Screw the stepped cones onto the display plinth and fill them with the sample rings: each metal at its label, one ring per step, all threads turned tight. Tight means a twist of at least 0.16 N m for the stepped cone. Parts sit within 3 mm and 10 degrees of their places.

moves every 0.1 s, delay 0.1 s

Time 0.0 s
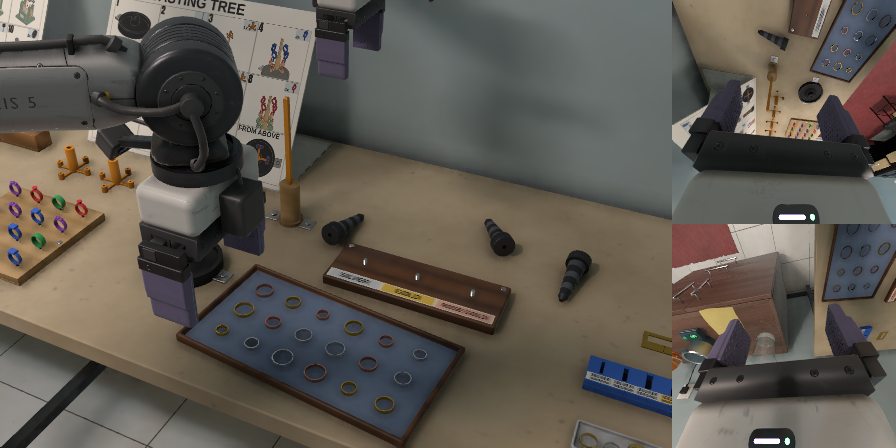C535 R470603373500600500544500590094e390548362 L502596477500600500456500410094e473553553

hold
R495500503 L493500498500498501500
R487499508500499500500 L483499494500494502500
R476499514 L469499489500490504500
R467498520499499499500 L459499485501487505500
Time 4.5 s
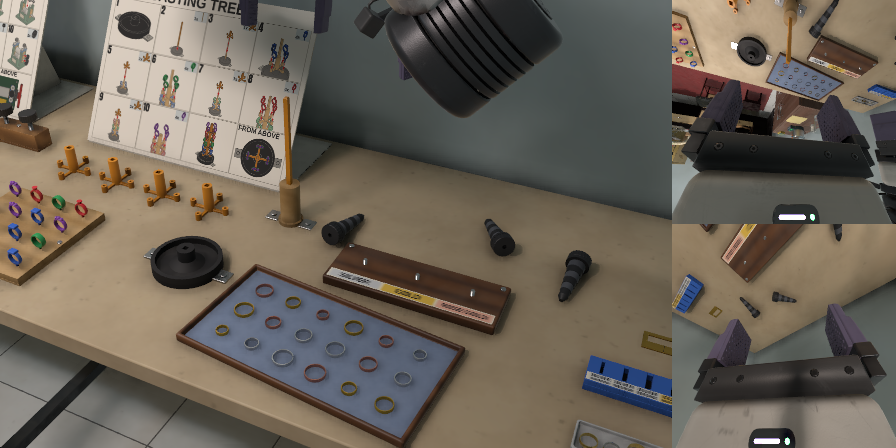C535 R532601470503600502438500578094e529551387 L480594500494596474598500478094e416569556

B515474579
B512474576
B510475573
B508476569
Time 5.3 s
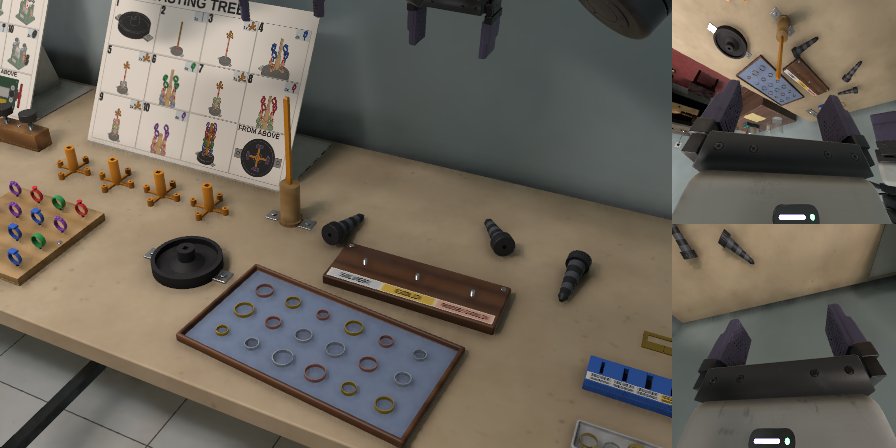C535 R538601504502600504411500546094e569551427 L478594510506596474598500520094e396569534

B501485546
B501487541
B500490535
B500492529
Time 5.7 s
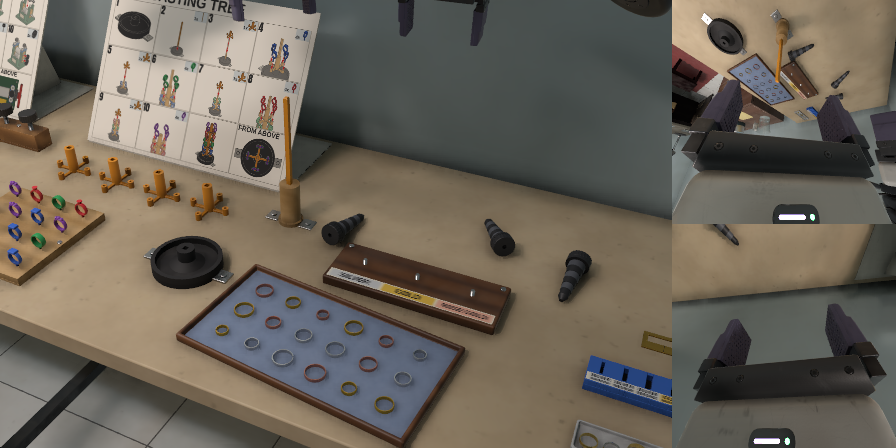C535 R536601512501600504406500535094e575551438 L475594511509596474595500532094e392569526

B500494523
B499495516
B500497509
hold
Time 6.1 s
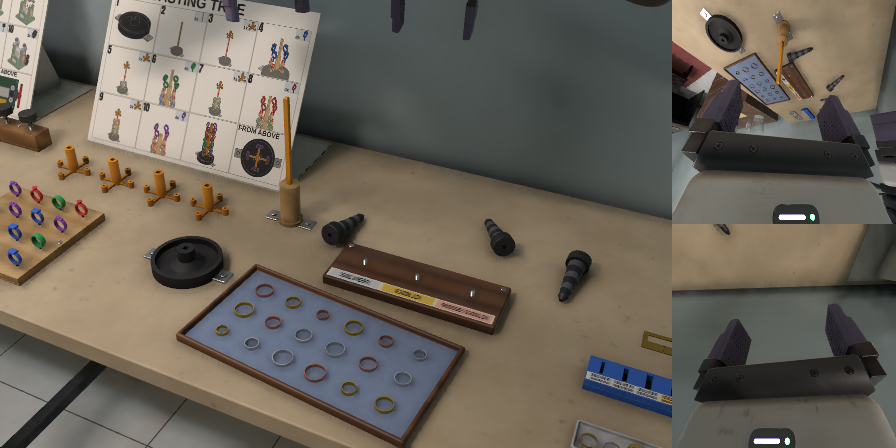C535 R533601516501600504404500529094e578551446 L473594511510596475593500538094e389569520

hold
hold
hold
hold
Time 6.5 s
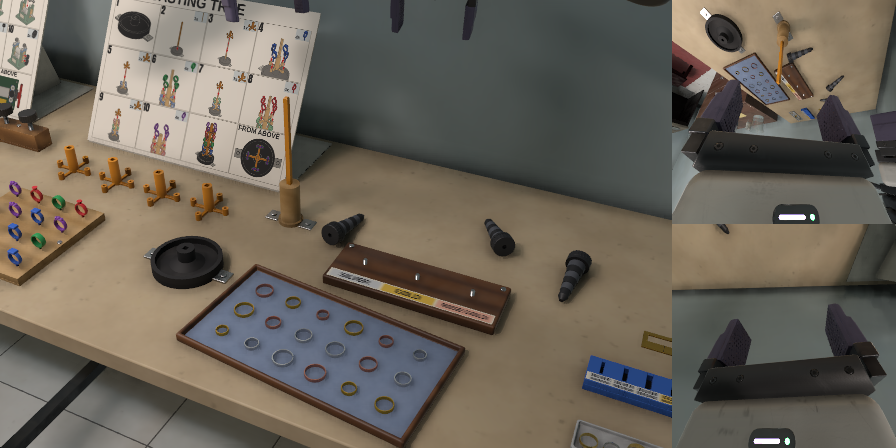C535 R533601516501600504404500529094e578551446 L473594511510596475593500538094e389569520

hold
R500506491497491500460
R501514480494481500460
R502522468491470499460
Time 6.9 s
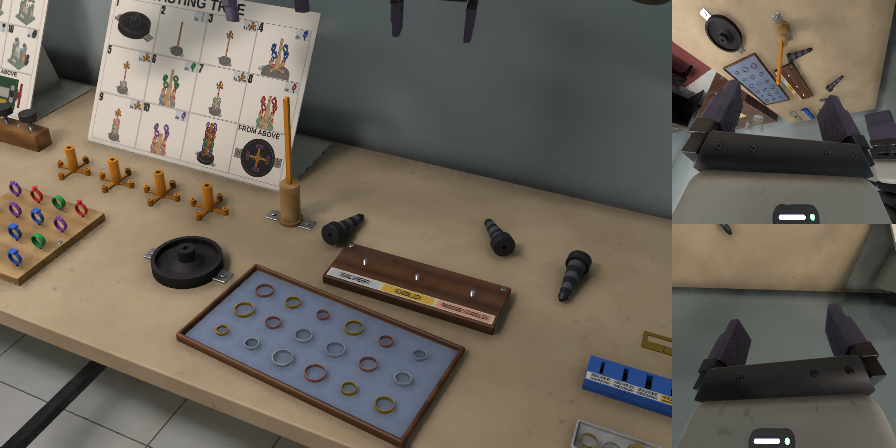C535 R533603514501600501402501519094e579551446 L473594511510596475593500538094e389569520

R502527459489462499500
R502529456488459498500
R503529456488458496460
R503529456489457494463
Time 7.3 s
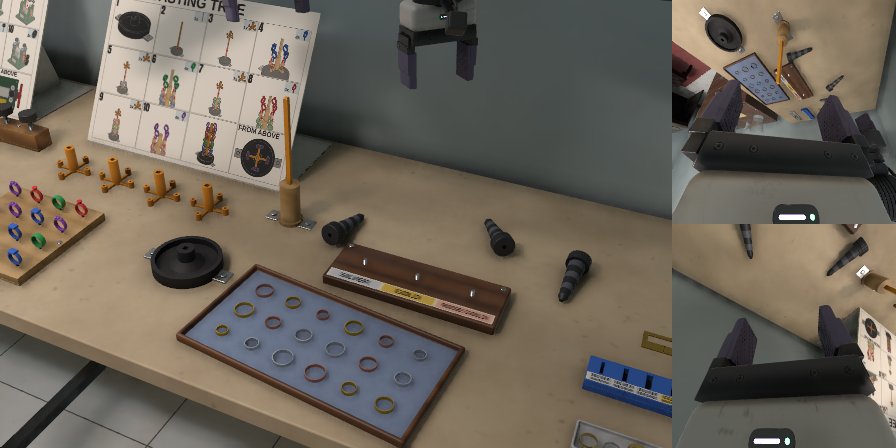C535 R534616494509598485410502456068e582548441 L473594511510596475593500538094e389569520

R504528458490459493500
R504523467492467494500
R503516477494477495500
R501508488497488498500
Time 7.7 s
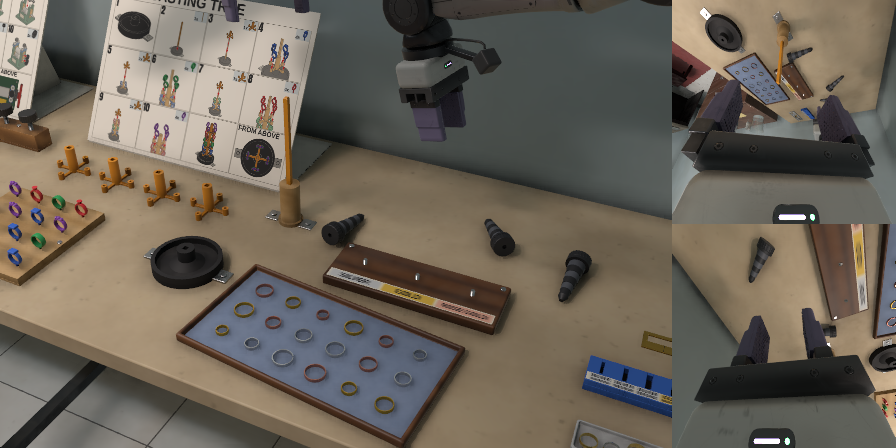C535 R535626480525595482441501420040e581549440 L473594511510596475593500538094e389569520

R499502496499496500500
hold
hold
hold
hold
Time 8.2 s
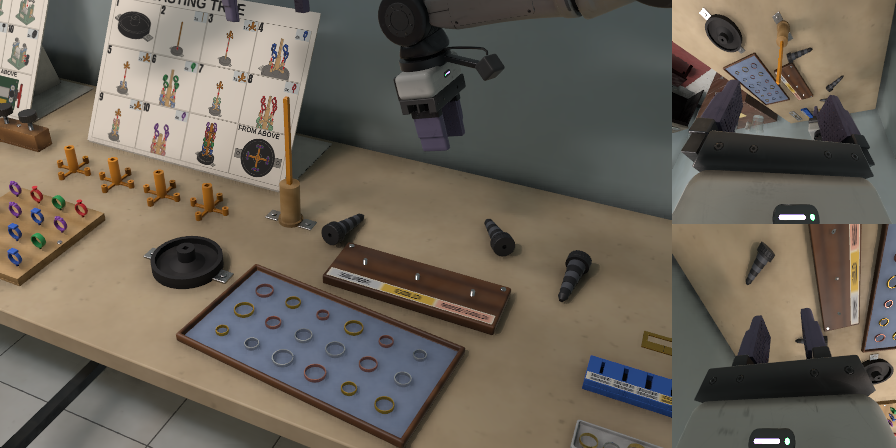C535 R535627478527595482446500416040e581549440 L473594511510596475593500538094e389569520

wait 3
R495506503501492502500
R488514505501483506500
R480522508501473510500
R474528510502465512500e492506515
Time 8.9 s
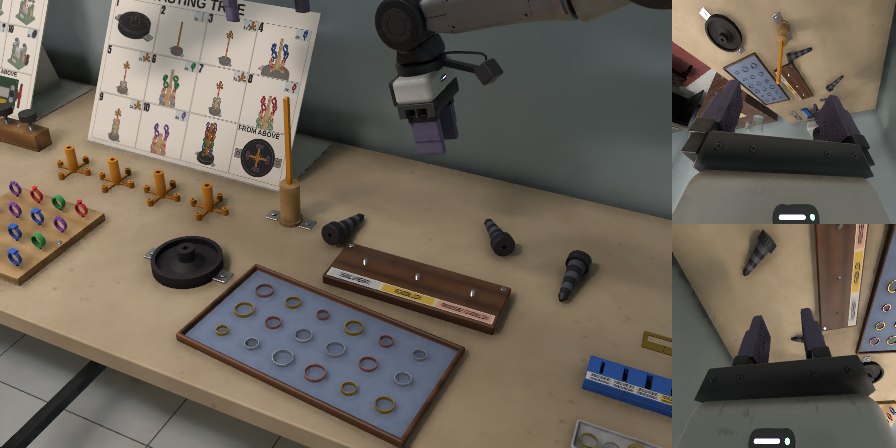C535 R532631479524596488462498408040e579551442 L473594511510596475593500538094e389569520

R471530511503461514500
R470530511502460515500
R471530509498460514500
R471530508494460513500
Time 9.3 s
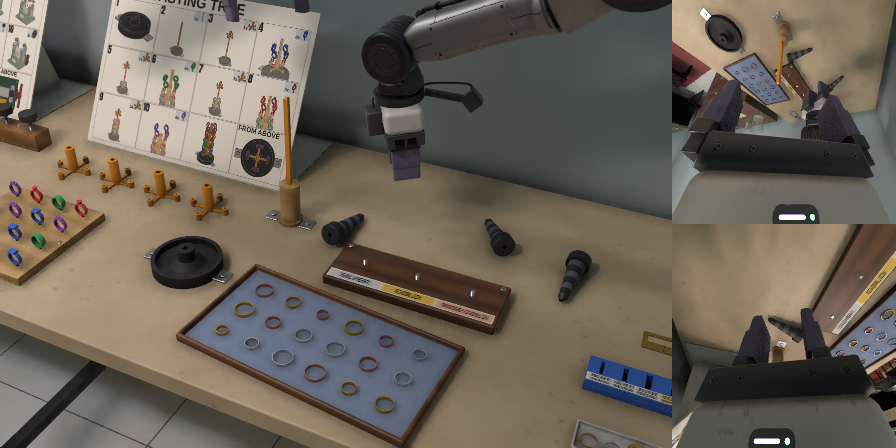C535 R521643484509600500513498401040e576553448 L473594511510596475593500538094e389569520

R471530508493460512500
R473528507493462512500
R479522505494470510500
R486515504496479507500
